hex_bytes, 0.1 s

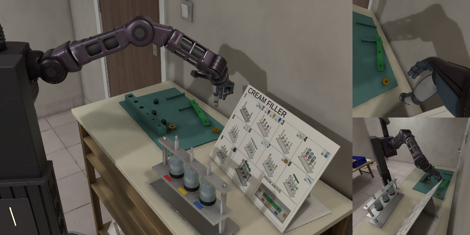R 155 675 1232, 0 100 0, 46 0 89, 42, tips 13 12 104, 20 67 105, 6 67 105, -8 34 55, -18 33 50. Base. Camera 862, 0 52 85, 100 1 0

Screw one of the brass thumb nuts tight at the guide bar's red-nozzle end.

83F8729447FD7F77F18EA800800800800800800800800800800800800800800800800800800
